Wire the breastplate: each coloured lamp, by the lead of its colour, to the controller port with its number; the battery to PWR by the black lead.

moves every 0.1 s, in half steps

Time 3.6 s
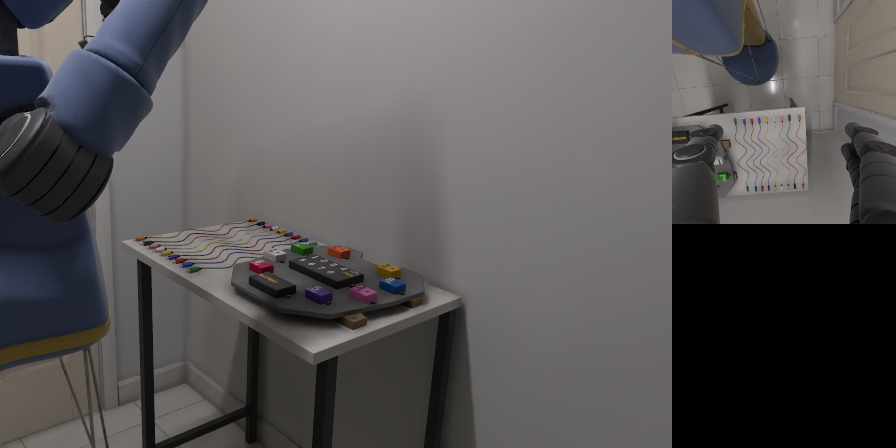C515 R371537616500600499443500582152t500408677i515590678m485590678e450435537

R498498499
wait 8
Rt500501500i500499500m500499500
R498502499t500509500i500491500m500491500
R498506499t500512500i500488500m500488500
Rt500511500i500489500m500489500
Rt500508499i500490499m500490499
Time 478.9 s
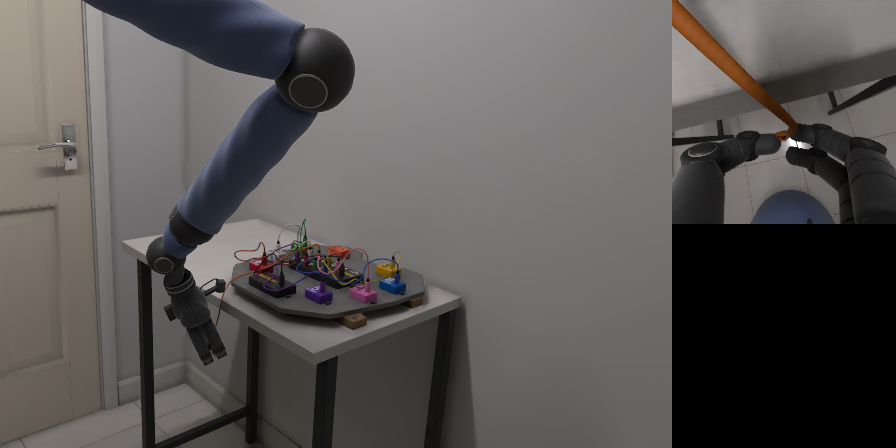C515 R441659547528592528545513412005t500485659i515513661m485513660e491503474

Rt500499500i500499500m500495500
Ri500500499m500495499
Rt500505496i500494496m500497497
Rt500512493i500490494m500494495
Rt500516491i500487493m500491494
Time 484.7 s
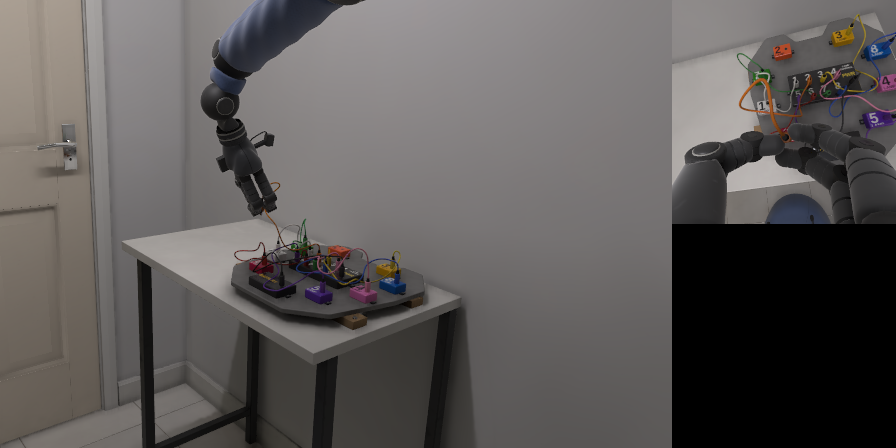C515 R464583577528590533550516415000t500489658i515513661m485501656e500465466

R575490606505496497500e497500536
R575492604i500481489m500496497e497502542
R575492604504496499500e494502547
R577494604503496497500e493506552
R583498596e494504549
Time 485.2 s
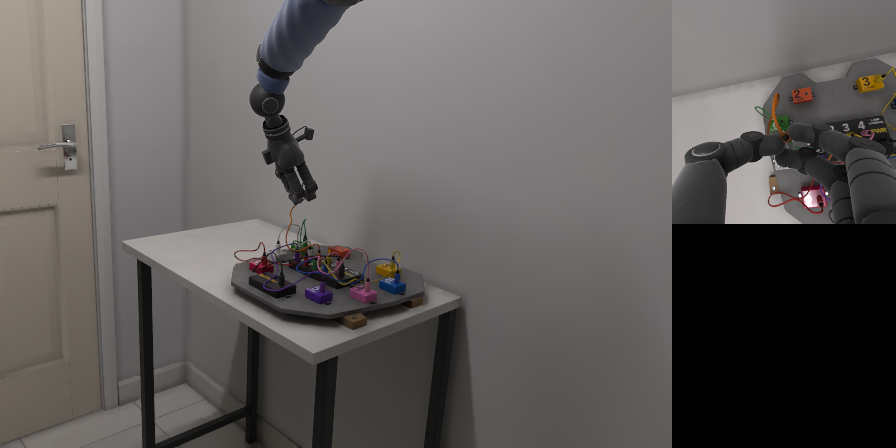C515 R485582605528589536553517417000t500489658i515513661m485501656e499465479

R590508582503498497500e493508543
R595532545506498498500
R592558505
R572576481503498497500
R545580482
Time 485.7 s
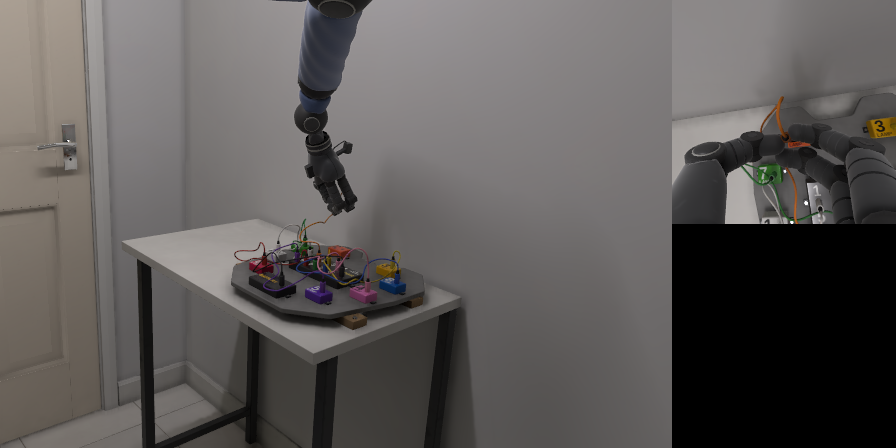C515 R508593615527588538555518418000t500489658i515513661m485501656e498469483

R520564489
R507542494
R501520496t500511494i500481488
hold
R497498497
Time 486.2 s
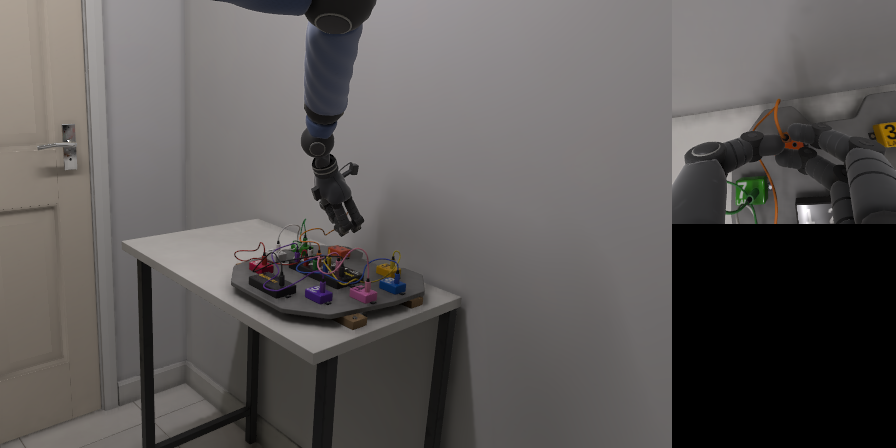C515 R511603614528588538555518419000t500489658i515513661m485501656e498474483

hold
hold
hold
R494506493500502500500
R491514488502502499500
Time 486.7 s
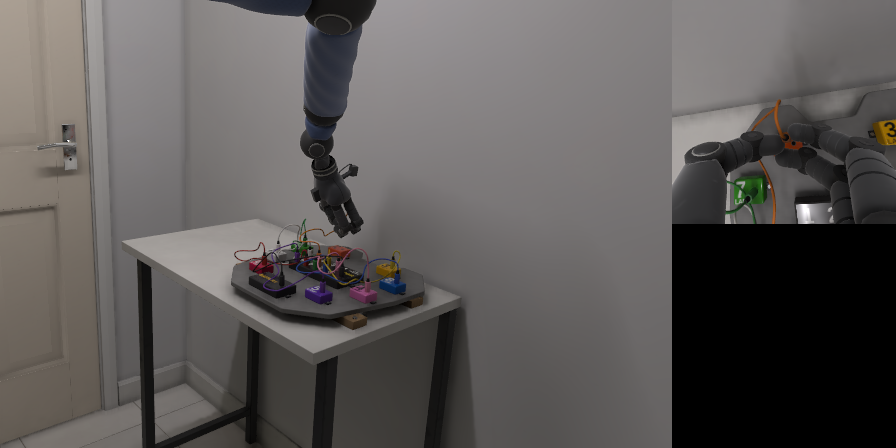C515 R511605613528588538554518418000t500489658i515513661m485501656e498474483

R490524486502502499500
R493528487
R494526493
R497520497
R498514499e497506511
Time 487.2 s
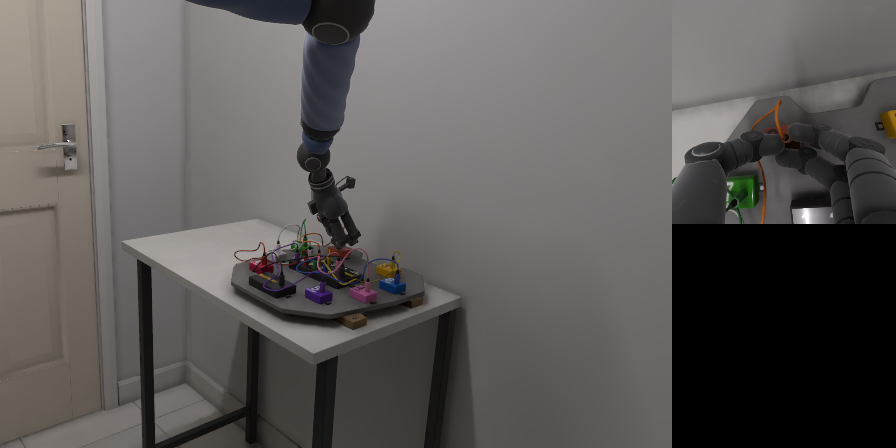C515 R510612611529588539554519418000t500489658i515513661m485501656e497478483

R498510499
R498506501
R498506499
R498508499
R498510499
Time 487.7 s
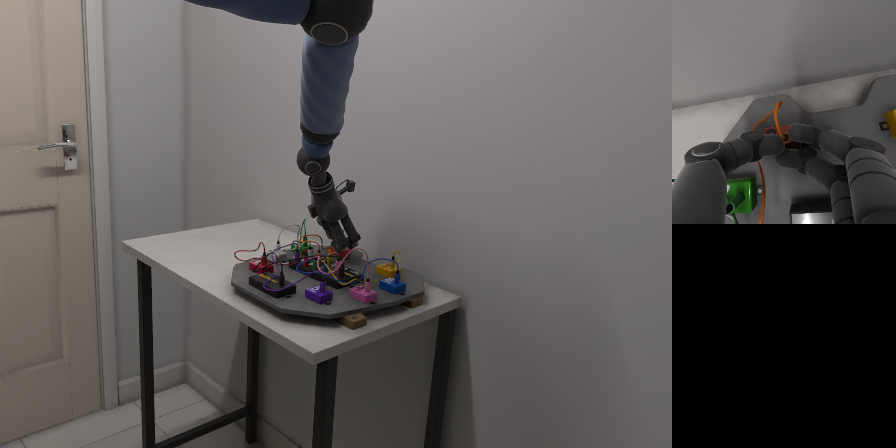C515 R510613611529587539554519418000t500489657i515513660m485501656e497478484

Rt500511495
R497508497
hold
hold
R497508497t500517491i500476484m500491494
R498512499t500520488i500473481m500489492
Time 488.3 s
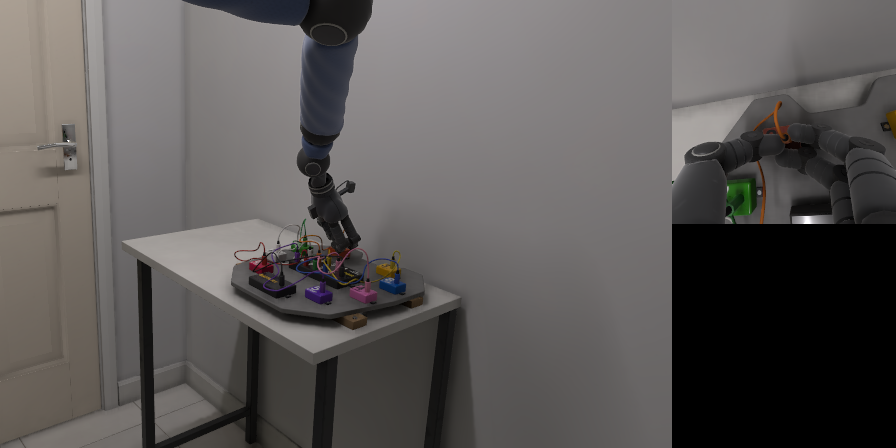C515 R510614612529587539554519418000t500489657i515513660m485500656e497478484

R498514499
R497514497
R497516495
R497518495t500522485i500477488
hold
hold
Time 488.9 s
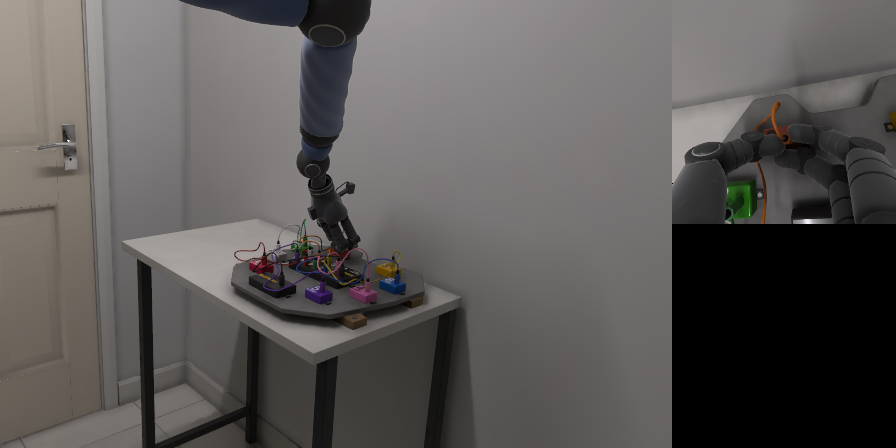C515 R510615612529587539554519418000t500490656i515513659m485499655e496479485

R498518492493500506500
R497520490488500509500
R498520492486500510500
R496520491487500507500
R495522489489500507500
